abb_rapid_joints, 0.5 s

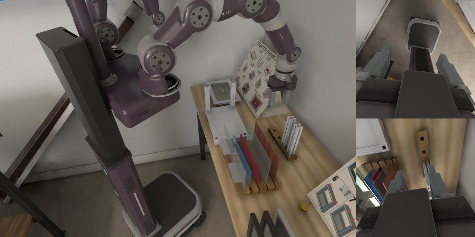R joints 24 52 23 69 1 35 -81, 495 -380 221, 0 1 -100, 84 -55 0, 50. L joints -14 8 29 131 0 12 14, 289 132 323, 0 0 -100, 0 -100 0, 94. Torso joints 859. Base. Camera -269 -742 813, 43 64 -64, 76 -63 -12
T_ROB_R: MoveAbsJ [23.9,52.2,23.1,69.3,0.7,35.3,-81.3], vmax, fine, tool0;
T_ROB_R: g_MoveTo 49.6;
T_ROB_L: MoveAbsJ [-13.9,8.0,29.0,131.4,0.0,11.5,13.9], vmax, fine, tool0;
T_ROB_L: g_MoveTo 94.0;
Set_torso [858.9];
Set_base [0.0,0.0,0.0];

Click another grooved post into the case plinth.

T_ROB_R: MoveAbsJ [32.6,58.8,19.4,61.6,0.6,40.2,-90.4], vmax, fine, tool0;
T_ROB_L: MoveAbsJ [-13.8,8.1,29.0,131.4,-0.1,11.5,13.9], vmax, fine, tool0;
